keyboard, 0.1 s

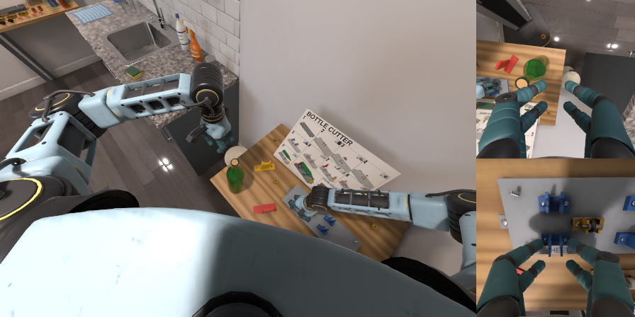R 280 760 117, 1 100 -1, 66 -1 -75, 34, tips 19 -25 131, 19 25 131, -19 24 131, -19 -25 131. L -64 450 283, 0 100 1, -73 -1 68, 26, tips 18 21 131, 19 -21 131, -19 -21 131, -19 20 131. Base. Camera 804, 0 90 45, 100 0 0

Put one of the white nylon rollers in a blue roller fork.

R> d1 r6
